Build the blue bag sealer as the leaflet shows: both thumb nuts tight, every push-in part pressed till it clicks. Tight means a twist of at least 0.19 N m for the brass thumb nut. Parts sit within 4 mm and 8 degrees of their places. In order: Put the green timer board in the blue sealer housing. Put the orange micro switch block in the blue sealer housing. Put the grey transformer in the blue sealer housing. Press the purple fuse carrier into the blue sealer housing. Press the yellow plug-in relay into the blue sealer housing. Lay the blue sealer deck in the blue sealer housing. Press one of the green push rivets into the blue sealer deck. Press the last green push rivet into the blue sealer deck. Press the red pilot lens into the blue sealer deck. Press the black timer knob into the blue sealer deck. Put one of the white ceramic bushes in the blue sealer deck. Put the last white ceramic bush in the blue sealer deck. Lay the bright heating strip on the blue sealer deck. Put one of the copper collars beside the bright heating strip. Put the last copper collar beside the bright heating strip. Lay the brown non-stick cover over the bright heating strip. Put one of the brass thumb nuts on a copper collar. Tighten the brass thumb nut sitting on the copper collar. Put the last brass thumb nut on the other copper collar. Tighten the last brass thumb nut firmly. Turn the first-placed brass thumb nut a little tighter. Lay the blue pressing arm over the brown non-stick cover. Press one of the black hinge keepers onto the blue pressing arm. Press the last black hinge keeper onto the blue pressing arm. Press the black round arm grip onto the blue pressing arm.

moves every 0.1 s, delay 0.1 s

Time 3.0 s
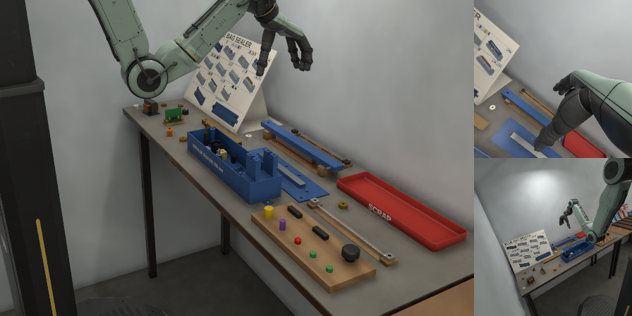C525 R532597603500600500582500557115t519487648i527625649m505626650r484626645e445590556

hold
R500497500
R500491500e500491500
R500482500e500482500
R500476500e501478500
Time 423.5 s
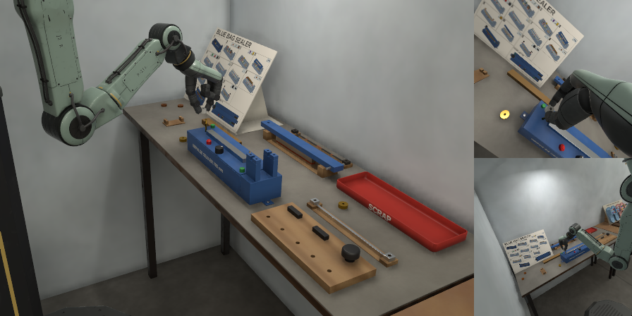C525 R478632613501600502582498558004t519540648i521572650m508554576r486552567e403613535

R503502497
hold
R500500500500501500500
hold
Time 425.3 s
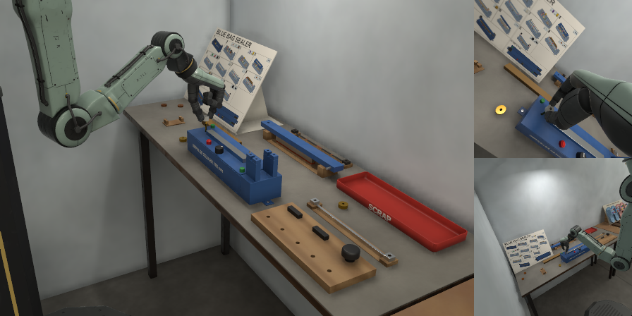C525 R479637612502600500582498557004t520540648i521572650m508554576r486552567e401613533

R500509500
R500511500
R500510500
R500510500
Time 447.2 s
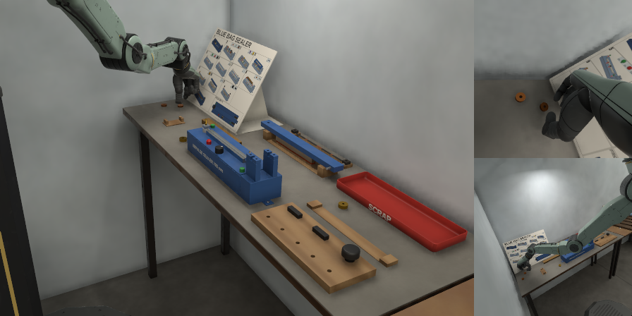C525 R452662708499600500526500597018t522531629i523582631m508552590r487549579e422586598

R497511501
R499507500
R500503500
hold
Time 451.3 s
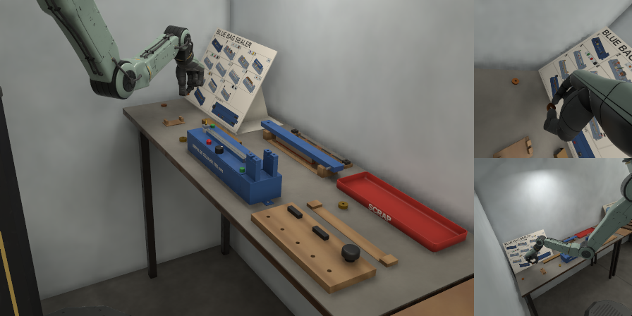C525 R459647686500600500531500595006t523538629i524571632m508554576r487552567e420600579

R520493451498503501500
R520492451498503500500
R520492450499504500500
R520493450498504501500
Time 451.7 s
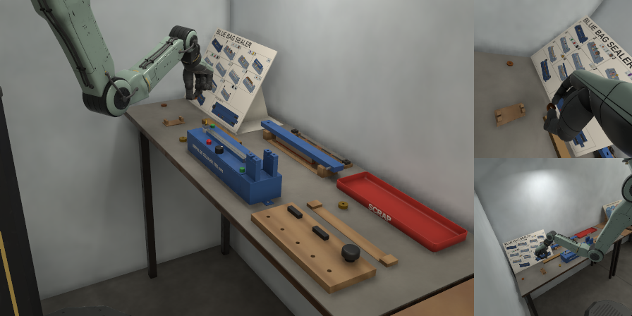C525 R468643664500600500537500593006t523538629i524571632m508554576r487552567e419606565

R520493450498504501500
R520492451498503500500
R520492451498503500500
R520493451499504500500
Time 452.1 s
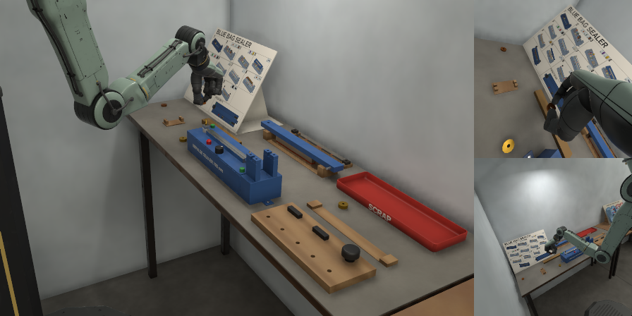C525 R477639642499600499542501591006t523538629i524571632m508554576r487552567e417610553

R520494450499504500500
R520495450498503501500
R521497450498503501500i501494496
R521498450499504500500
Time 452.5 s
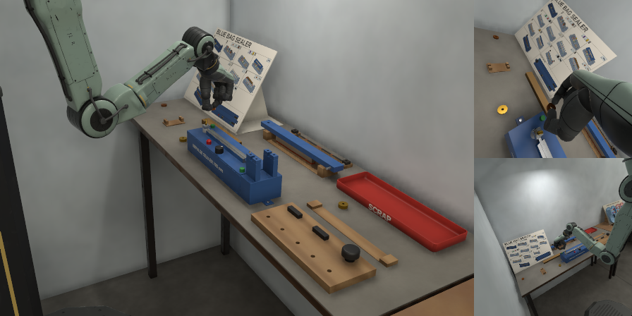C525 R485637620499600498546502589006t523538629i524571632m508554576r487552567e414612544

R521498451499504500500
R520498450498504500500
R521497450498504500500
R521498450499504501500
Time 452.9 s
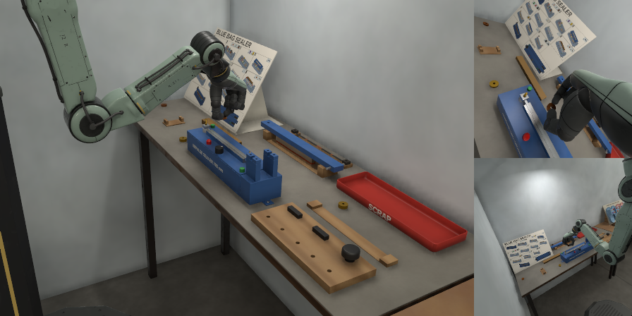C525 R494635599498600498552503586006t523538629i524571631m508554576r487552567e413612539

R521498450499504501500
R520498450498504500500
R520498450498503500500
R521498450499503500500
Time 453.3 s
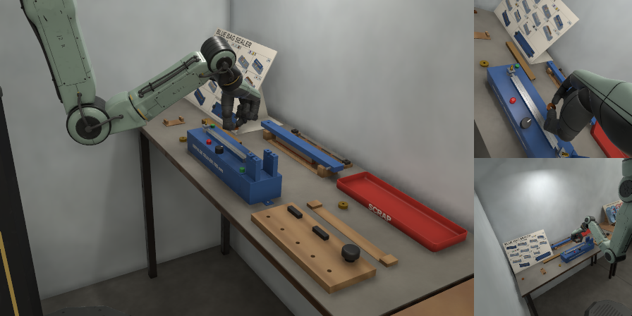C525 R503634577498600498556503583006t523538629i524571631m508554576r487552567e415612536

R520499452499504500500
R518501455498504500500
R513507470
R506514487499501500500
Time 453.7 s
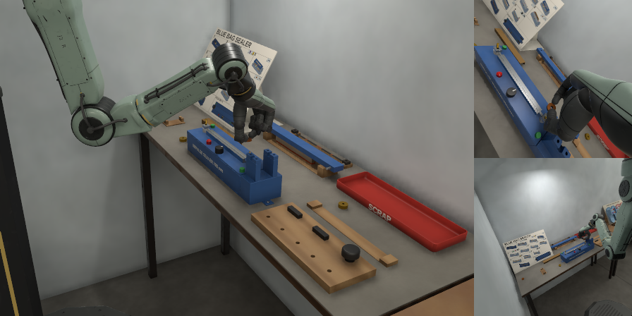C525 R511634557498600497560504580006t523538629i524571631m508554576r487552567e420611533

R502511497
R500504500
hold
Rt500505499
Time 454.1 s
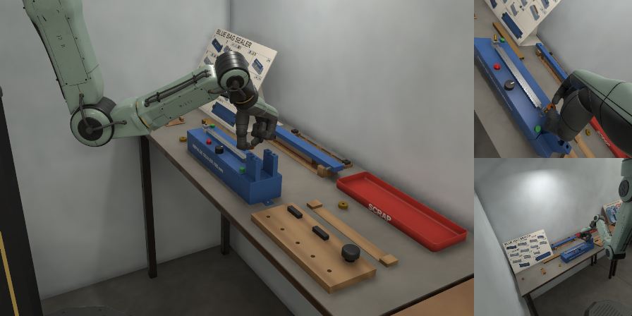C525 R512638555497600497561504579006t523538629i524571631m508554576r487552567e420611532

hold
hold
Rt500506497
hold
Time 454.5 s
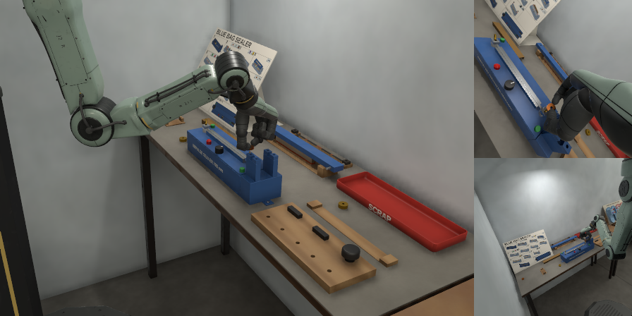C525 R512638555498600496561504579006t523537630i524570630m508554576r487552567e420611532

hold
hold
R500503500503500504500
R501505499506500507500
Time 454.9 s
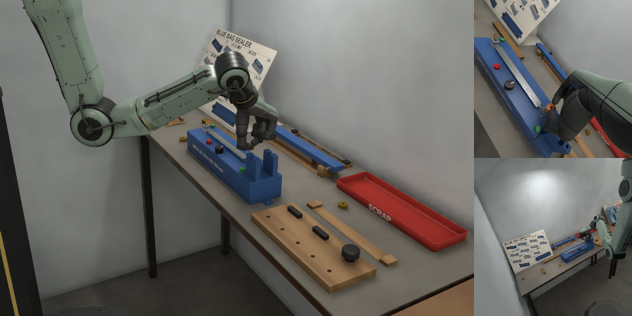C525 R512638555497600497561504579006t523537630i524570630m508554576r487552567e420611532

R502505499505500506500
R501505500
R499505500
R499503500
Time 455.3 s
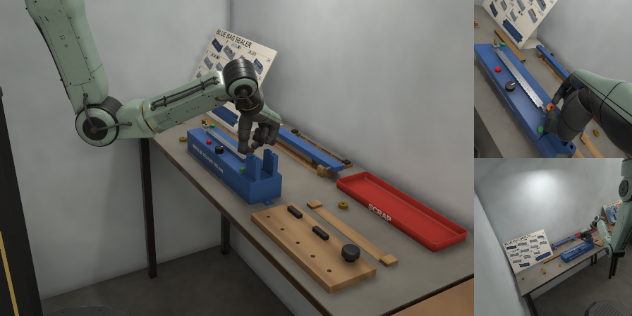C525 R512641555490599503560504580006t523537630i524570630m508554576r487552567e423611531

R500502500
hold
R500500500
hold
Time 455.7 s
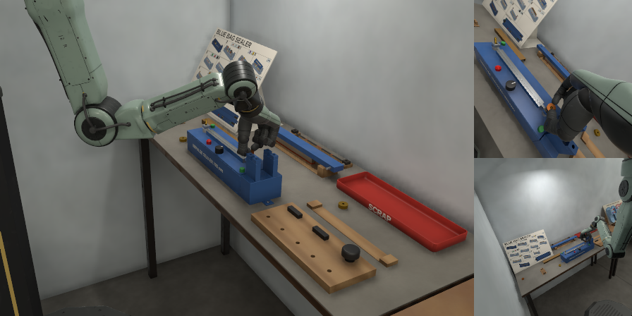C525 R512642555490599502560504580006t523537630i524570630m508554576r487552567e422611531

hold
hold
hold
R499504501495500494500
R498508502491500488500
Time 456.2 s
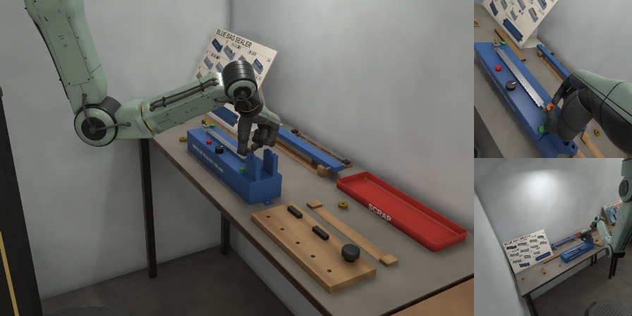C525 R512641555490599502560504580006t523537630i524570630m508554576r487552567e422611532

R498507502492500489500
R498504501495500493500
R499502500497500496500
hold
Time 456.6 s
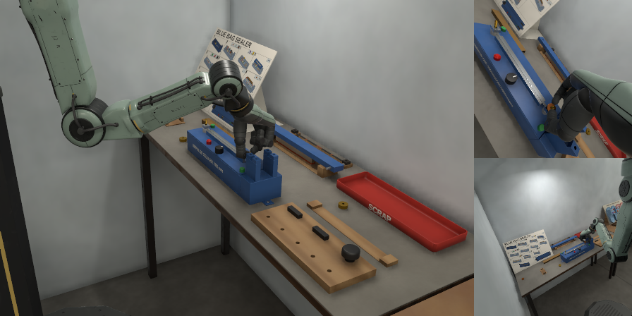C525 R512644555504600492561504579006t522537630i524570630m508554576r487552567e414612533

hold
hold
hold
Rt500504498i500498499
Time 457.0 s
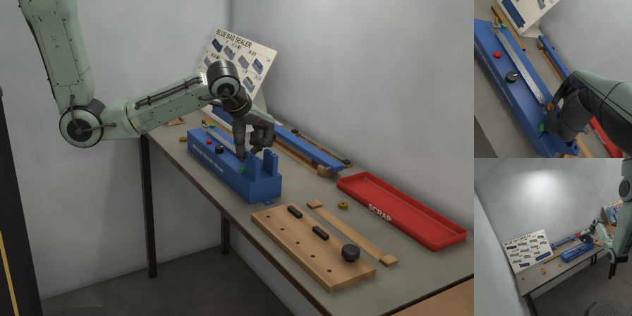C525 R512644555506599490561504579006t522537629i524570630m508554576r487552567e413613533

Rt500501500i500499500
Rt500499500i500501500
hold
Rt500498500i500502500
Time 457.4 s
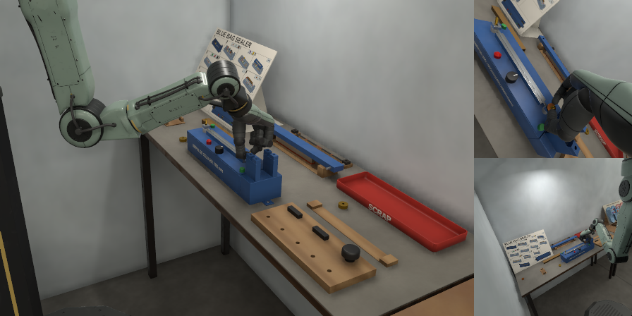C525 R512644555506599490561504579006t522537630i524571631m508554576r487552567e413613533

Rt500497500i499505500m500499504r500498503
Rt500494500i499508500m500499508r500499506
Rt500496499i499507500m500498509r500499506
Rt500498499m500500507r500499507
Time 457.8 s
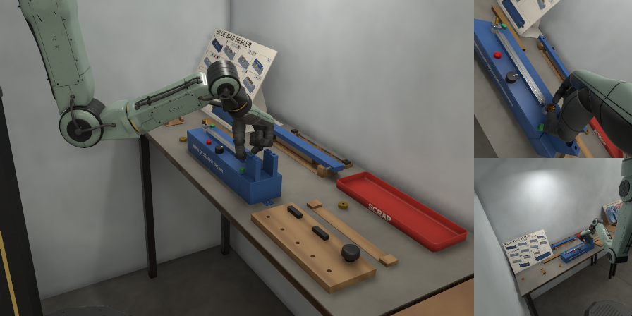C525 R512644555506599490561504579011t522534629i524576630m508553580r487550570e413613533

Rm500500506r500499506
R500491500t500501500r500498505
R500476500r500499503
R497472507t500498500i500502500
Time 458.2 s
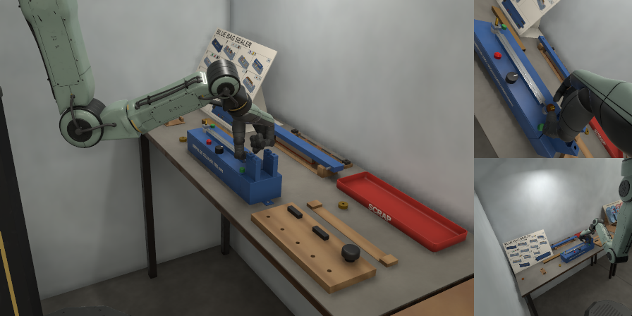C525 R512643555506599490561504579015t522532628i523580631m508552588r487549578e413613533

R491480520500499501500t500498500
R485490532501499501500
R480497541501499501500m500500501
R478501546
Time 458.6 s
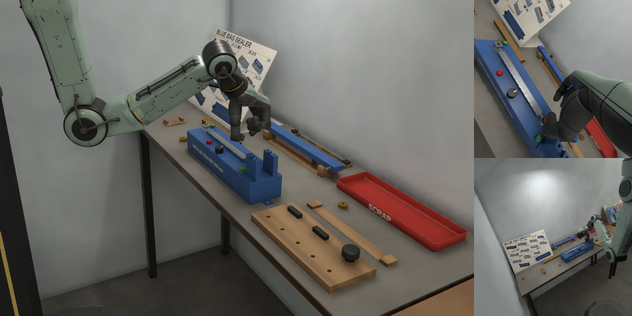C525 R508634563505599491560504580017t522531629i523582631m508552589r487548579e414612534

R478503547501499500500
R478503546502498500500
R477503546502498501500
R478503547
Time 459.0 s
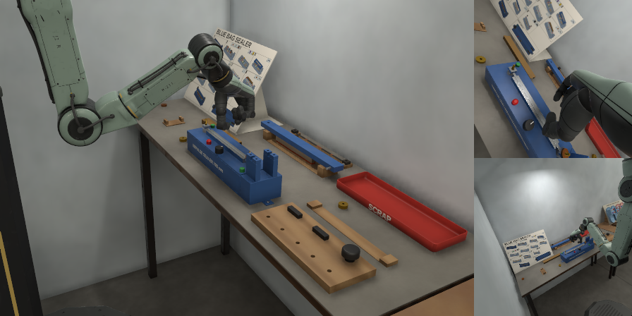C525 R498635584505600492559504581017t522531629i523582631m508552590r487548579e408613536

R478503547502499501500
R478502547
R478502547502499501500
R478503546502498501500
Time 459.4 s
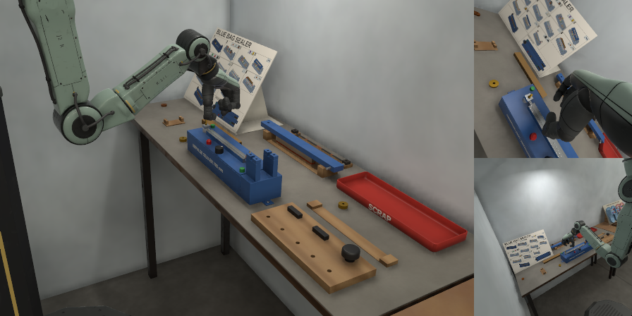C525 R488636605504600493558504581017t522531629i523582631m508552590r487548579e408613538

R478504546
R478506546502499501500
R478507547
R478509546502499500500
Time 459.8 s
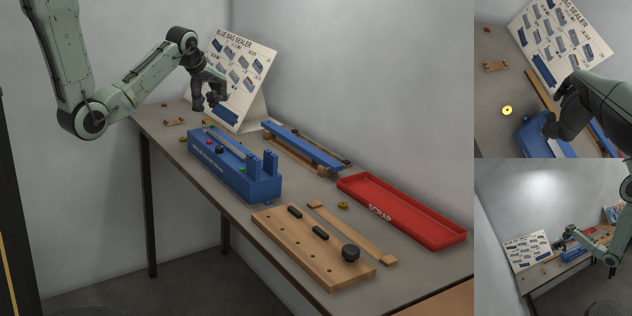C525 R478638625503600494556503583017t522531629i523582631m508552590r487548579e410612543

R478510546502498500500
R478510545
R479510545502499501500
R479510545502499501500
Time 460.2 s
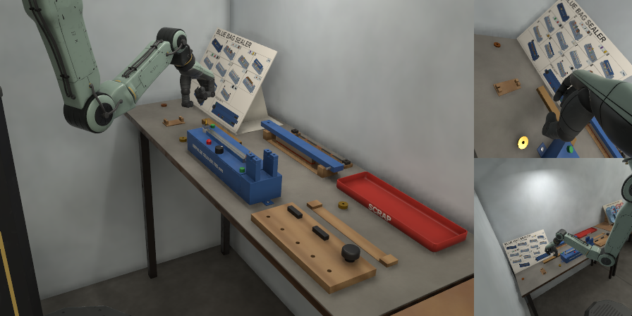C525 R468642646503600495555502583017t522531629i523582631m508552590r487548579e411611551

R479510545502499501500
R479510546
R479511546502499501500
R478510546502498501500
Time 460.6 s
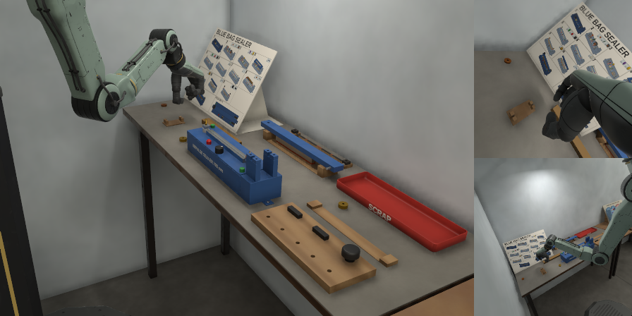C525 R458647666502600497554502584017t522531629i523582631m508552590r487548579e413608563

R479510545
R479510545502499500500
R479510545502499500500
R479510545502499501500
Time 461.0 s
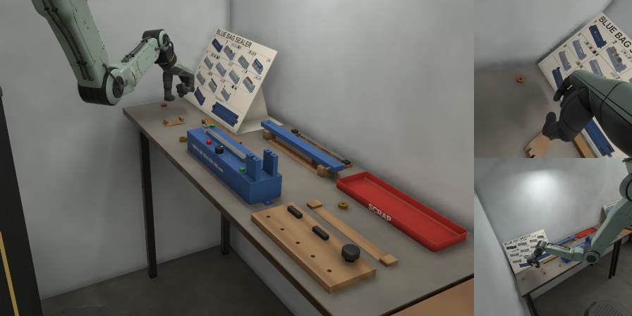C525 R448651686501600498552501585017t522531629i523582631m508552590r487548579e413602577

R480510544
R484511536501499500500
R491514522
R497513509
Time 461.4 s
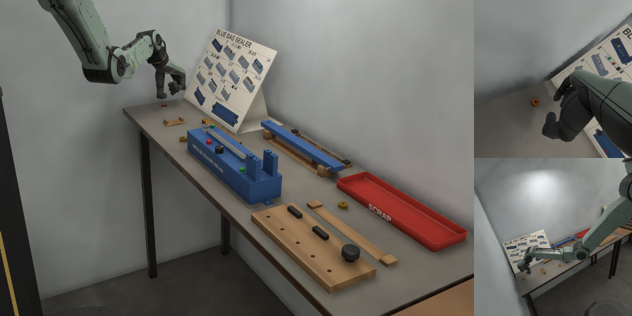C525 R439656705500600499551501586017t522531629i523582631m508552590r487548579e412593593

R500507502
hold
R502500499501500500500
hold
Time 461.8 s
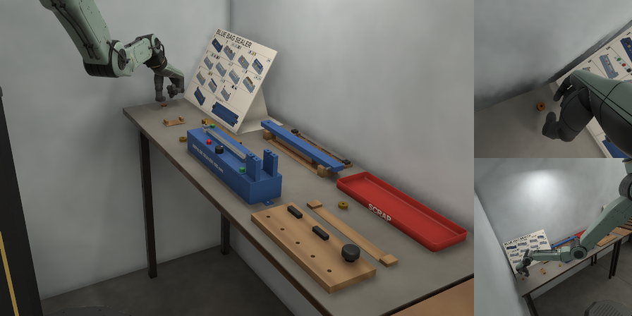C525 R438660708500600499551500586017t522531629i523582631m508552590r487548579e411591596

hold
hold
R494507504
R489515508500499501500
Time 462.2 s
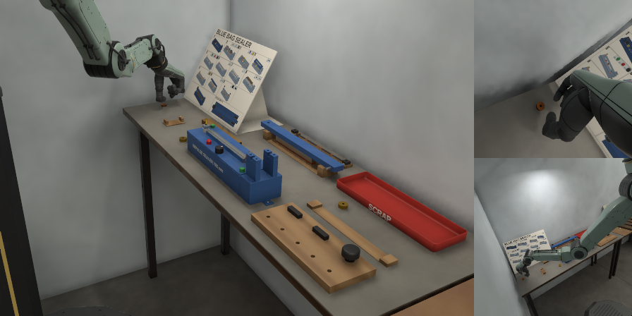C525 R438660708500600500551500586017t522531629i523582631m508552590r487548579e412591595

R491516507
R496514503
R499509501501500500500
R499505500
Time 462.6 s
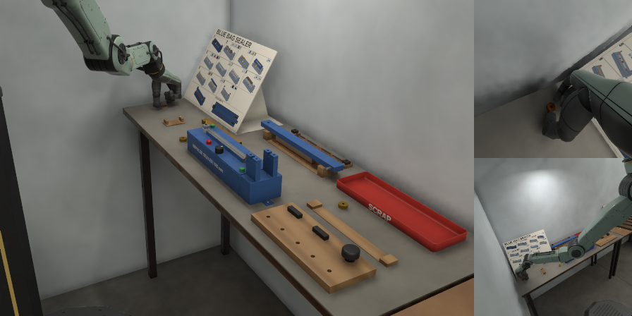C525 R435667710499600500550501587017t522531629i523582631m508552590r487548579e411588599

R499503499
hold
hold
R500502499t500502500i500499500
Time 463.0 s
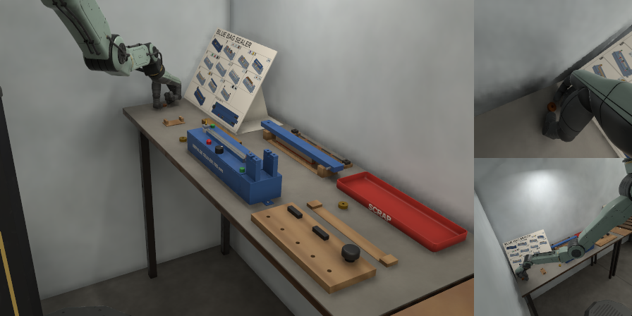C525 R434667710499600501550500587017t522531629i523582630m508552590r487548579e411588599

Rt500505500i500496501
hold
Ri500496501
Rt500502500i500495500
hold
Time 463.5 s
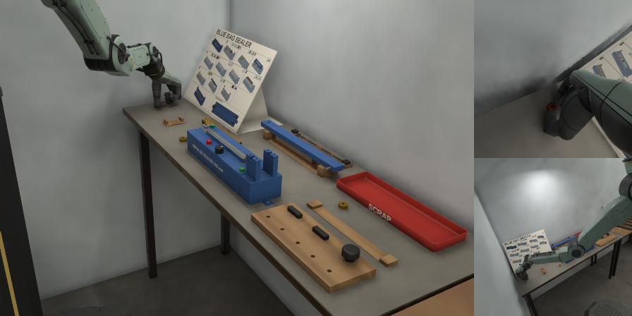C525 R435667710499600501550500587011t522535629i523578630m508552590r487548579e411588599

Rt500502500i500495500
Rt500502500i500496501
Rt500503500i500496501
Rt500499500i500499500
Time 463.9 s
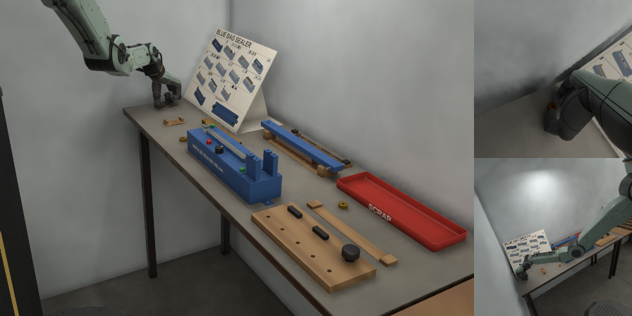C525 R434667710499600501550500587007t522537629i524573630m508552590r487548579e411588599

Rt500501499i500498499m500500498r500500499
Rt500502498i500498498m500499496r500500496
Rt501504498i501497499
Rm500500496r500500496
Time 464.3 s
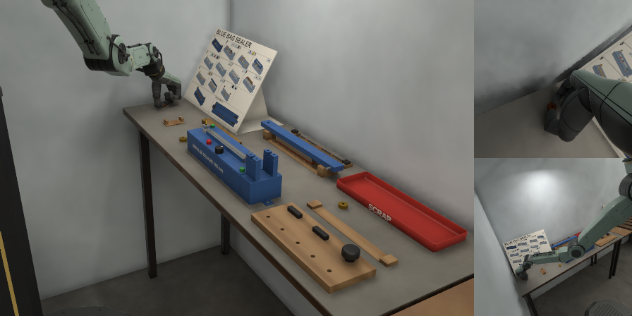C525 R434667710499600501550500587006t522537628i524572630m508552588r487549578e411588599

Rm500500496r500500497
Ri500497499r500501497
Rm500500497
Rm500501498r500501498
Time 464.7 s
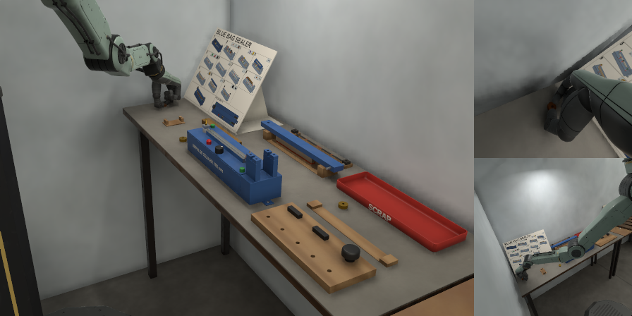C525 R435667710499600501550500587005t522538628i524572630m508552583r487549573e411588599

R500501499
R500500499
R500499500
R500499500
